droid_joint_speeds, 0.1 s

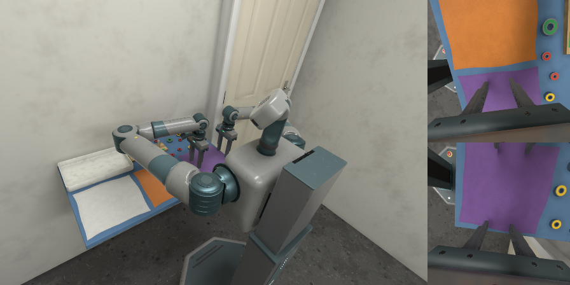R joints 81 49 -79 134 -91 97 -6, 441 -213 837, 0 0 -100, 100 0 0, 60. L joints 86 15 -86 120 88 -94 14, 443 -13 836, 0 0 -100, 100 0 0, 60. Torso joints 583. Base. Camera -255 568 1620, 58 -58 -57, -63 -77 14

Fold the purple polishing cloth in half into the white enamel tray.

[-0.10, 0.01, -0.04, -0.01, -0.13, -0.04, -0.02, 0.53, -0.07, 0.01, -0.06, 0.00, -0.10, 0.04, -0.01, 0.53, 0.000, 0.000, 0.000, 0.00]
